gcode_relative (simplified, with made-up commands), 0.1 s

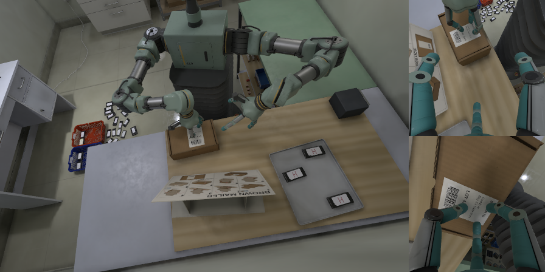R 431 26 960, 0 0 -100, -97 -23 0, 40, tips 0 -28 147, 24 14 147, -24 14 147. L 408 227 1061, 0 -59 -81, -91 -35 25, 142, tips 0 82 147, 71 -41 146, -71 -41 147. Base. Camera 824 261 1785, -40 -19 -90, -17 98 -13

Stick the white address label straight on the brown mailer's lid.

T1 G91 G1 X5.5 Y2.2 Z-1.8 A-0.1 B0.1 C-3.9 S39.9
